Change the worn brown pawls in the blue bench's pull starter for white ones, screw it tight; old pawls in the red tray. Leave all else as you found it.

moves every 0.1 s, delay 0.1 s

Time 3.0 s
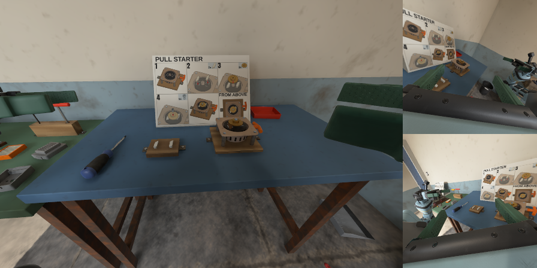C532 R527511278429507570570504571110e609571240 L443517299587506549550481415110e363583260 E519533

hold
R500498500 L500498500
R500493499e500493498 L500493499e499494499
R499487498e500488495 L500488498e499488497
R499482498e499483493 L499483498e499483495
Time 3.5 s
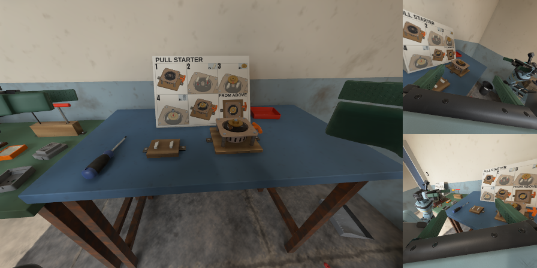C532 R527510278429507570570504571110e610572240 L443516299587506549550481415110e363583260 E519533

R500479500e499480493 L500478499e498478495
R500474500e499475494 L500474500501500500500e497472497
R500473500501500500500e499473496 L500472500e496470498
R500477500e499478496 L500477501e497476497
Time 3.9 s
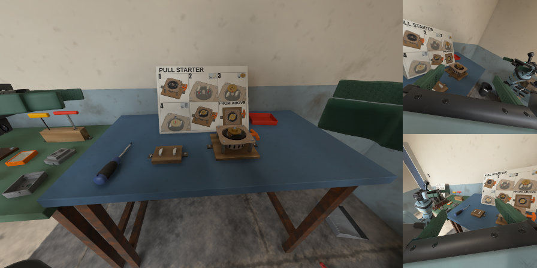C532 R528510281429506570570504571110e610572241 L444516302587505549550482415110e363584262 E519533

R500480500e498481495 L500480501e499479497
R500480500e499480495 L500481500e500480497
R500480500e499479496 L500479500e499479497
R500479500e499479497 L500479500e498477498
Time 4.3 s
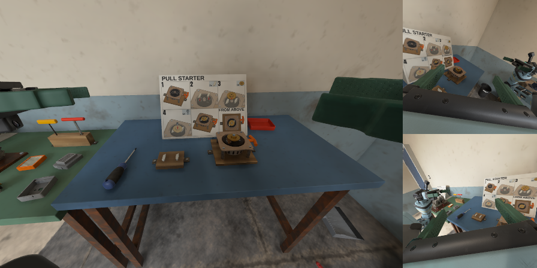C532 R529510284429506570570503571110e611573242 L445516305587505549550482415110e363583264 E519533

R500480500e499480497 L500480500e498479498
R500482501e499482497 L500482500e499481498
R501483501e499482496 L500483500e500482498
R501482500e499481497 L500482501e499481498
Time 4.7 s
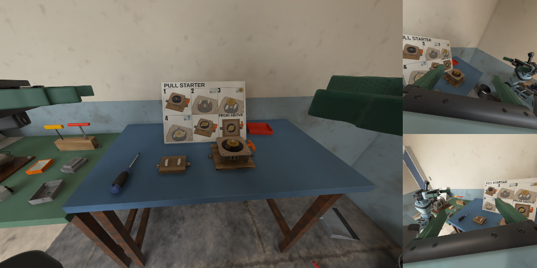C532 R530510286429506570570503571110e611573243 L446516307587505549550482415110e363582265 E519533

R500482500e499481497 L500481501e499481499
R500482500e499481497 L500481500e500481499
R500481500e499480497 L500481500e500480498
R500478500e499478498 L500479500e499478498
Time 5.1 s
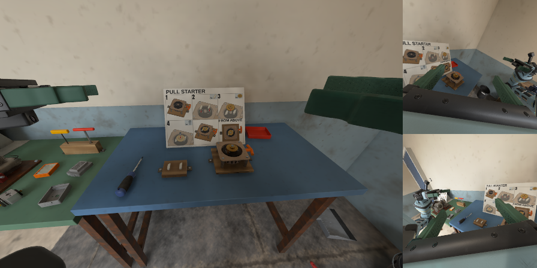C532 R531511288429506570570503571110e612573243 L446517310587505549550482415110e363582267 E519533

R500479501e500478497 L500479500e499477499
R500481501499500500500e500480497 L500481500e499479499
R501485501e500483495 L500485501499500500500e501483498
R500490501e500489493 L500490501e502489497
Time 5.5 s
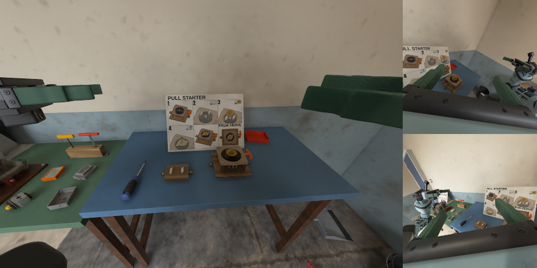C532 R532511291429506570570504571110e612573244 L447517312587506549550482415110e364582268 E519533

R500497501 L501497501
hold
R500500500
hold
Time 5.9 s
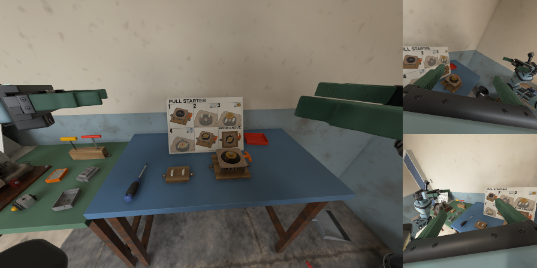C532 R532513292429507570570504571110e612574243 L448519313587506549550481415110e365583269 E519533

hold
hold
B501498502
B504494505
B507489509
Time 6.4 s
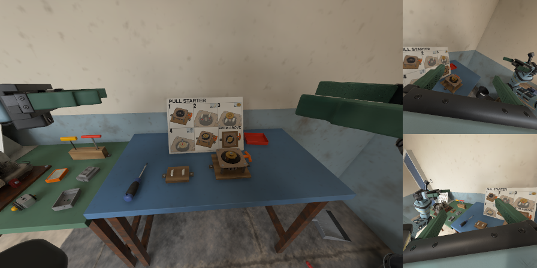C532 R532513292429507570570504571110e613574244 L448519313587506549550481415110e365583269 E519533

B509485513
B512480517
B515476521
B517473524
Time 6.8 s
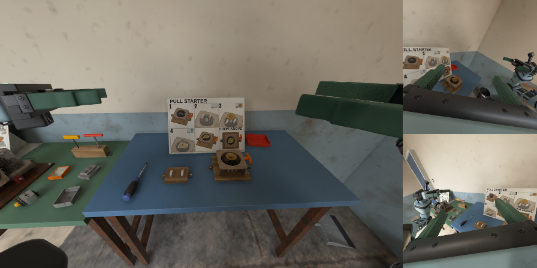C532 R532513292429507570570504571110e613574244 L448519313587506549550481415110e365583269 E519533

L501500501 B519470526
B520468528
B522466530
B523464532
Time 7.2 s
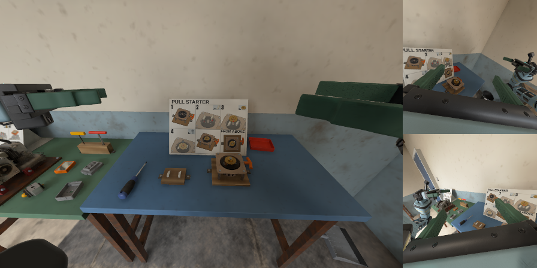C532 R532513292429507570570504571110e613574244 L448519313587506549550481415110e365583269 E519533

B524463532
B524463533
B524463533
R500500500 B523465532
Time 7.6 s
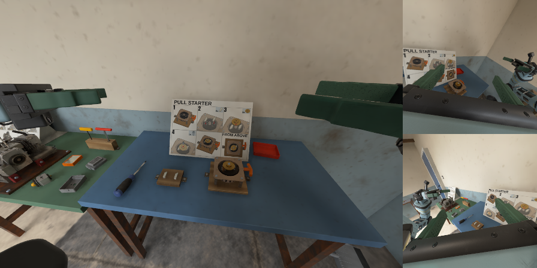C532 R532513292429507570570504571110e612574244 L448519313587506549550481415110e365583269 E519533

B522466530
B520468528
B518470526
B517473524
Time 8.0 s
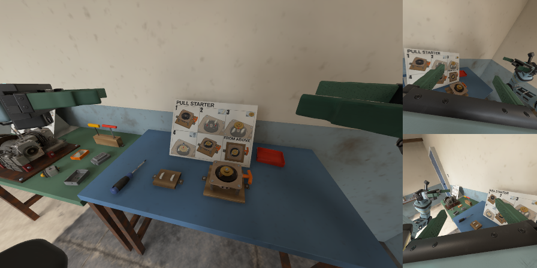C532 R532513292429507570570504571110e612574243 L448519313587506549550481415110e364583269 E519533

B515477520
B512480517
B509485513
B507489510
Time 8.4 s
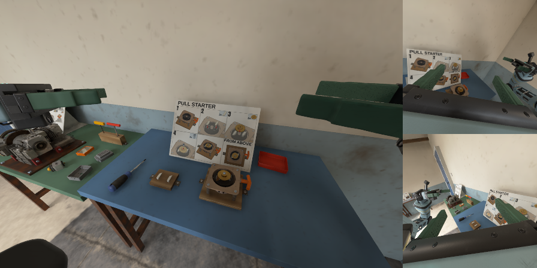C532 R532513292429507570570504571110e612574243 L448519313587506549550481415110e364583268 E519533

B504494506
hold
hold
hold
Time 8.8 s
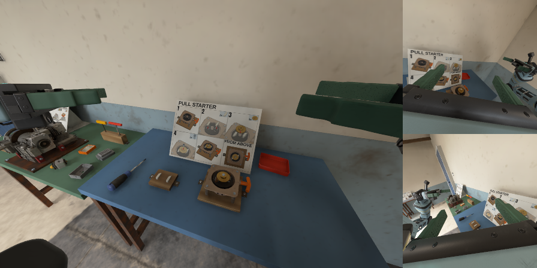C532 R532513292429507570570504571110e612574243 L448519313587506549550481415110e364583268 E519533

hold
hold
E495505
E475523
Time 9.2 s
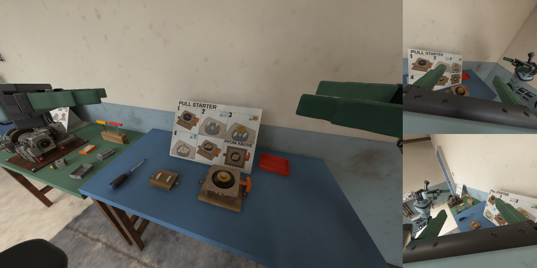C532 R532513292429507570570504571110e612574244 L448519313587506549550481415110e364583269 E519533

E449546
E430563
E432561
E454542
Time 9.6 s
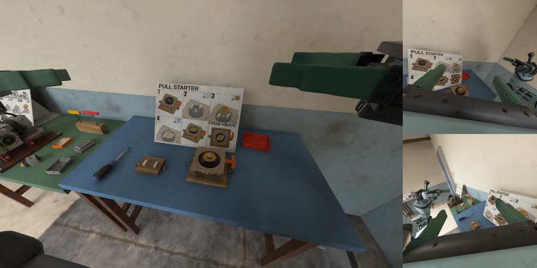C541 R521509298418507557557504582110e608570264 L434515305577506563563481424110e359579248 E509541

hold
hold
hold
hold
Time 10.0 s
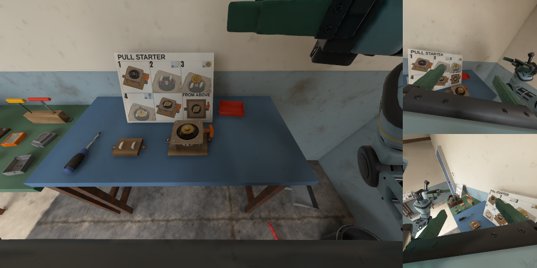C549 R509506303410507544544504590110e601567283 L422512296567506574574481435110e358576228 E500550

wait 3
L502499500500501500500
L505497499502503500500
L509495497503505499500
L513493495504508498500
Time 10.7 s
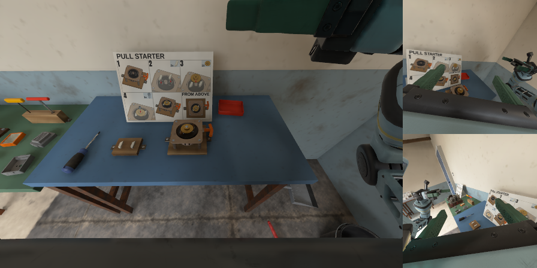C549 R509506303410507543544504590110e601567283 L423512296568505573573482434110e358576228 E500550

L517489493506510498500e500498505
L521487492508512497500e500497506
L523483490509513496500e500497508
L523480488510514494500e501497511
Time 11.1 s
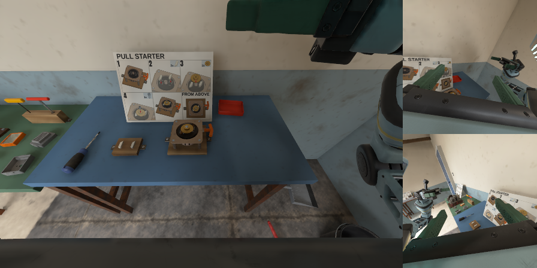C549 R509506303410507543544504590110e601567283 L430508293578497563562486423110e358575230 E500550

L523477486511515492500e501497512
L521474486511516489500e501496512
L518471487511514487500e502495513
L514470490510512485500e503494514
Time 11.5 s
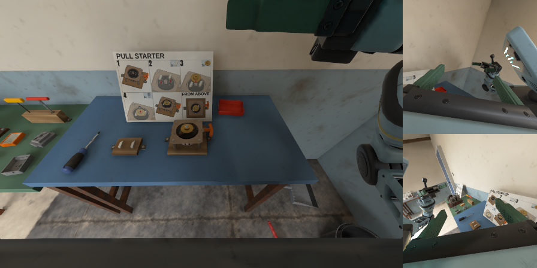C549 R509506303410507543544504590110e601567283 L440498288588479543543493410110e358572235 E500550

L511469493509511484500e502493514
L506468499507508482500e502492515
L502469506504504481500e502492515
L499473515500500481500e502491514
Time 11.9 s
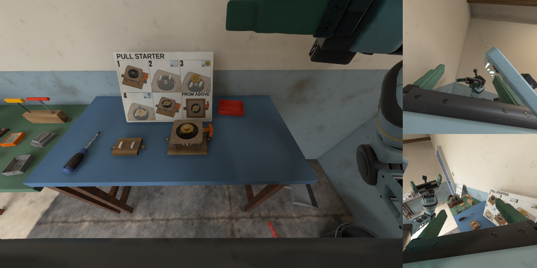C549 R509506303410507543544504590110e601567283 L445484285585455525527497404110e358569241 E500550

L497478524497496482500e502489513
L496484533494493484500e502487513
L495492541490490486500e502488512
L496502547487486490500e501487511
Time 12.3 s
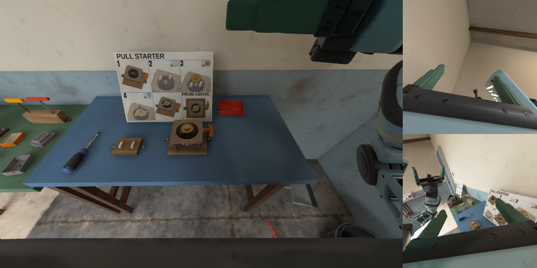C549 R509506303410507543544504590110e601567283 L443475295569435531529486405110e359564247 E500550

L497513552484483495500e501486510
L498525554481482500500e500486508
L499535553478482504500e500485507
L499545550477482508500e500485506
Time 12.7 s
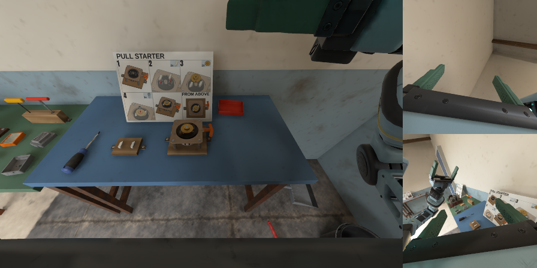C549 R509506303410506543544504590110e601567283 L442479317553440560548463420110e360559252 E500550

L498553545476482513500e501485506
L497559539476483517500
L496563531475486519500
L493564522475488520500
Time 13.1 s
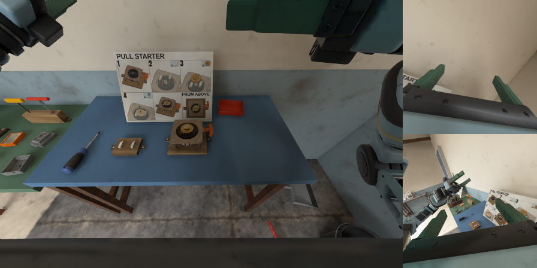C549 R509506303410507543544504590110e601567283 L441502337540474588573451452110e360553254 E500550

L491565514476490522500
L489562506477492522500e500488502
L488556500478495521500e501487502
L487550495479497520500e500488501
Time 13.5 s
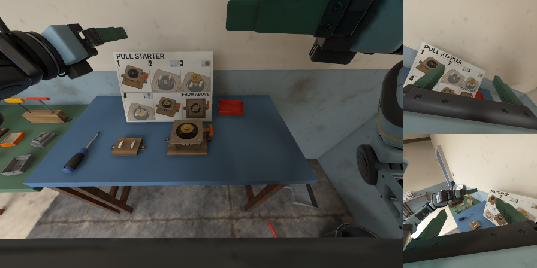C549 R509506303410507543544504590110e601567283 L437529343527518595592465481110e360548256 E500550

L487546492481498519500e500491501
L488538490483499516500e501493502
L489531490485500513500e500495501
L490526490487500511500e499494500
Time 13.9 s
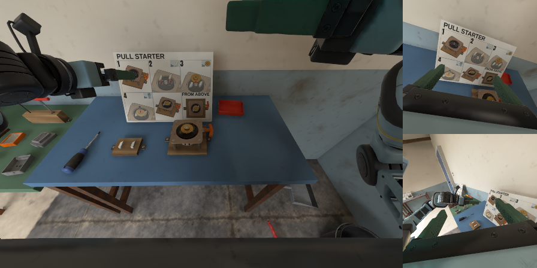C549 R509506303410507543544504590110e601567283 L431549340514549586599487491110e360544256 E500550

L492519491490500509500
L495512494493500506500
L497507497496500503500
hold
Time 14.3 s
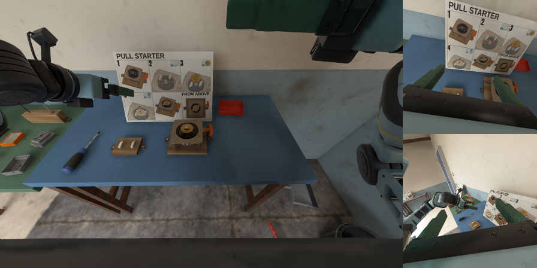C549 R509506303410507543544504590110e601567283 L428557337507563577600499492110e360542256 E500550

hold
hold
R500506502 L497504496
R500514506499500499494 L493509491500500500496
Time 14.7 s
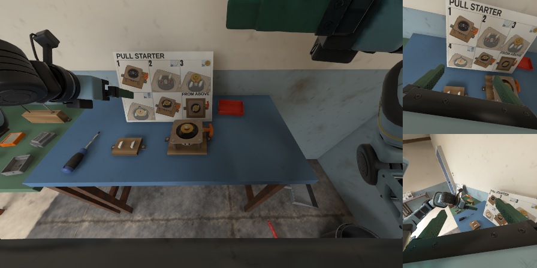C549 R509506303410506543544504590110e601567283 L427558336506564576600500492110e360542256 E500550

R500526512497502497500 L485517483
R500537518495504495483 L478523476501500500486
R500545522492507492500 L469528471
R501547525489511489486 L463530469501500500487
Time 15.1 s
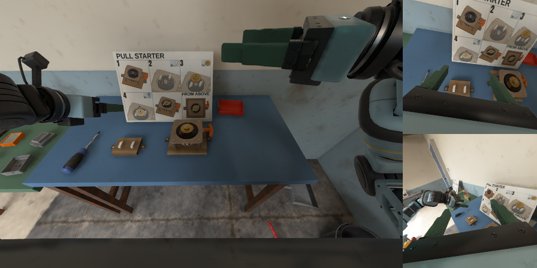C549 R509519309413514546548506588091e602573279 L420566328506564577600500492093e355544245 E500550

R501546525488513487500 L458531469501499500500
R502545525488514487485 L455531471501499500487
R503544525489515488500 L454531473
R503543525490516489486 L455531475501499500493
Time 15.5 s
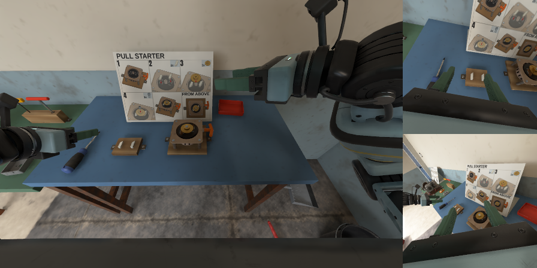C549 R510539320427538557565510575062e602574279 L402579315505563578600500493067e349541218 E500550

R504543525492517489500 L454532477e505486452
R504543524493518489491 L456533479e506492462
R504546524494519490500 L462534483501500500500
R504548524495519491500 L471533487
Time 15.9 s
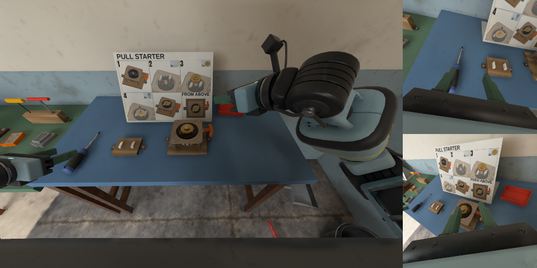C549 R511558331451555568583507555039e598576281 L383594306505562579600500494060e351536197 E500550

R503546521497515493500 L483526493
R502541516499510495500 L493517497
R501531509500505497500 L499508499
R501520504500502499500 L500503500
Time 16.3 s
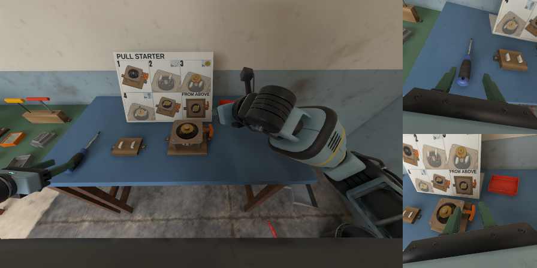C549 R512577340470562573593500537039e592582280 L376604303505561579600500494060e352536194 E500550

R501509501
hold
hold
hold
L499502502
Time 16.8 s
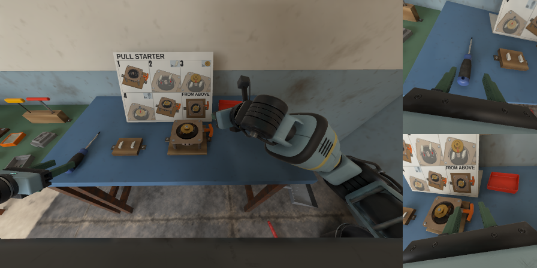C549 R513581340471562573593500537039e592584279 L376604303505561579600500494060e352537194 E500550

L498505504
L496511508
L496515511500501500500
L496516511
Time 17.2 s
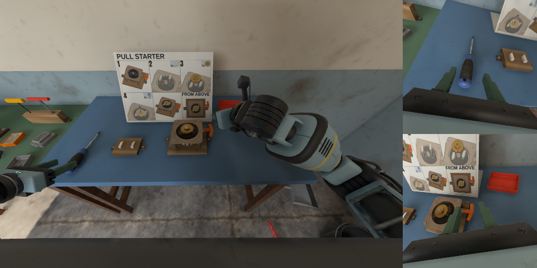C549 R513581340471562573593500537039e592584279 L375607306505561579600500494060e351538197 E500550

L497515509
L499513507
L500510505
L500507504
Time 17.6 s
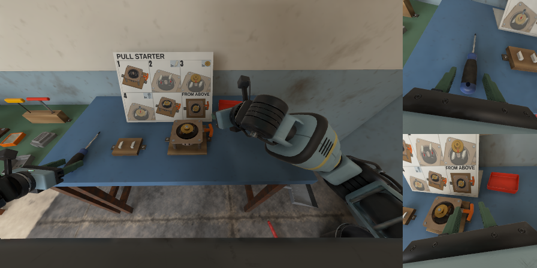C549 R513581340471562573593500537039e592584279 L374613309505561579600500493060e350541203 E500550

L500505502
hold
hold
hold
L500500500500501500460
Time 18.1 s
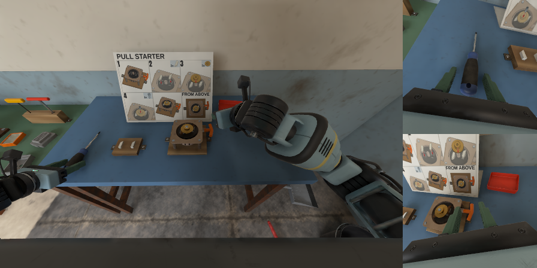C549 R513581340471562573593500537039e592584279 L374615310505561579600500493060e350542204 E500550

L500500500500501500460
L500500500500500500460
L500500500500500500460
L500500500500500500467
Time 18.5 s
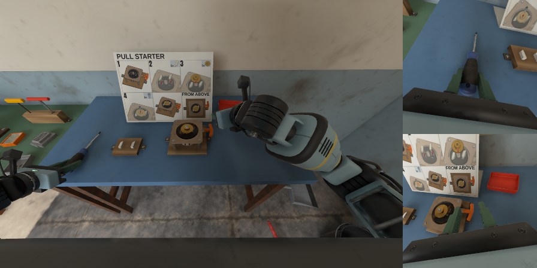C549 R513581340471562573593500537039e592584279 L374615310506561579600500493033e350542204 E500550

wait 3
L500498500
L501495500
L501488500
L504480502500499499500
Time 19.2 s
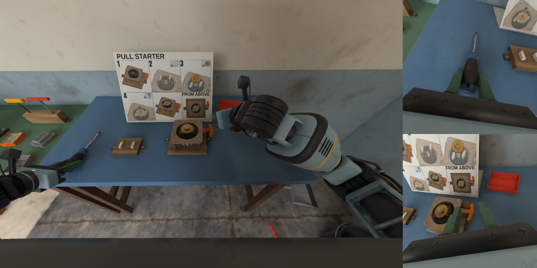C549 R513581340471562573593500537039e592584279 L374614310506561579600500492032e350542204 E500550

L516471505499498497500e501497498
L531465508497497494500
L543464511494495489500
L549466512491492483500
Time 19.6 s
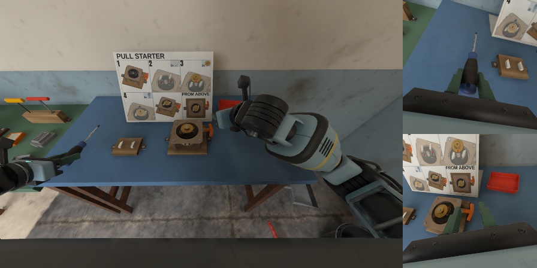C549 R513581340471562573593500537039e592584279 L381603312506563577600496495032e350539204 E500550

L551468513488488478500
L553469512484484474500
L554470511481482472500
L553470512480481472500
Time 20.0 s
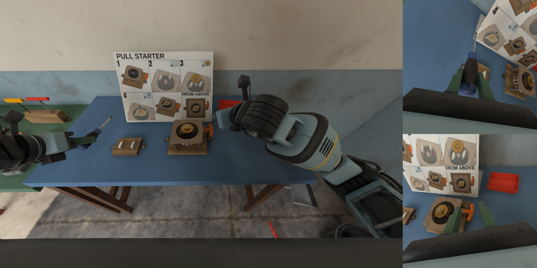C549 R513580340471562573593500537039e592584279 L403589317515573567593466516032e349542218 E500550

L553470512479480473500e513498559
L554470512477479474500e518493560
L554469513476478476500
L553470513475478478500
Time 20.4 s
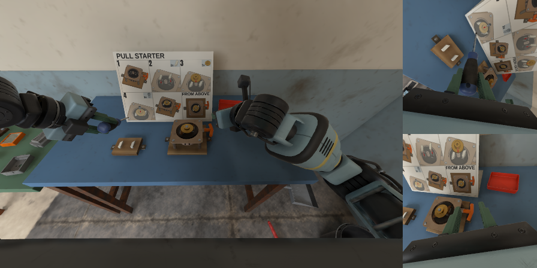C549 R513580340471562573593500537039e592584279 L426576322529582549563445555032e354541243 E500550

L553470513475478479500
L553470513474478480500
R500500500 L552470513473478483500e537485544
L553469514473479485500e539484540
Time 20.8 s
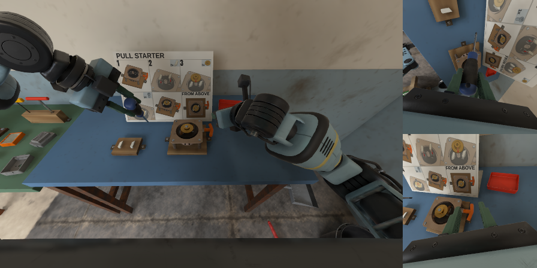C549 R513580340471562573593500537039e592584279 L449563327543586528522460589032e367538266 E500550

L553470516477481488500e544484538
L551474517481485491500e543487532
L547479517488490494500e541487526
L540491516493494497500e537493521
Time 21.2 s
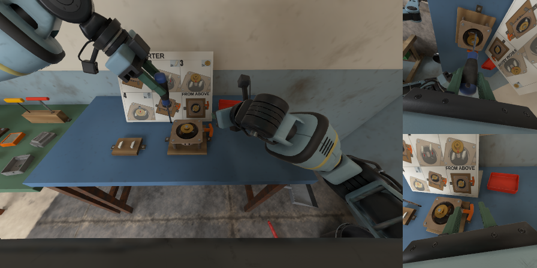C549 R512580340471561573593500537039e592584279 L471550334554584511491492599032e386531283 E500550

L525501511497497498500e522500512
L511509505e507503504
L502508501
L499502500
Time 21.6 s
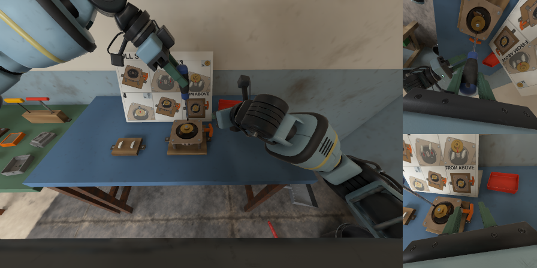C549 R512581340471562573593500537039e592584279 L483550339556582508486500599032e396530289 E500550

hold
L500500500
hold
L499502500
L498504500
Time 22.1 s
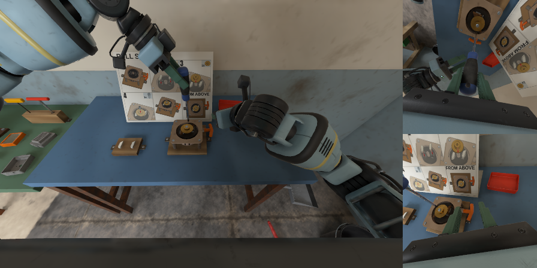C549 R512581340471562573593500537039e592584279 L483550339556582509486499599032e396530289 E500550

L496507500499500500500
L495509499
L496508499
L497505500
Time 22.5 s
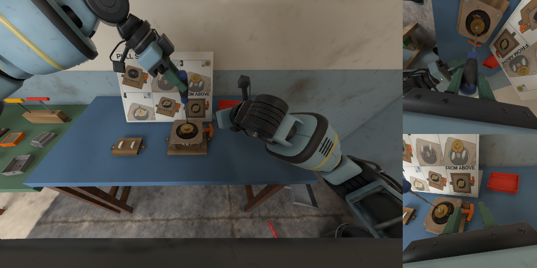C549 R512581340471562573593500537039e592584279 L482553339556582508486500599032e395532288 E500550

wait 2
L500500500
hold
L500500500500500501508
hold
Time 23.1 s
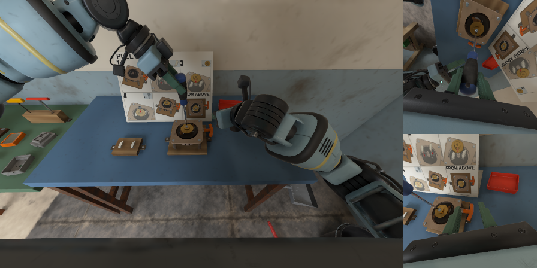C549 R513581340471562573593500537039e592584279 L481555339556582508486500599032e394533288 E500550

L500500500500500500500
hold
L500501500
L500502500
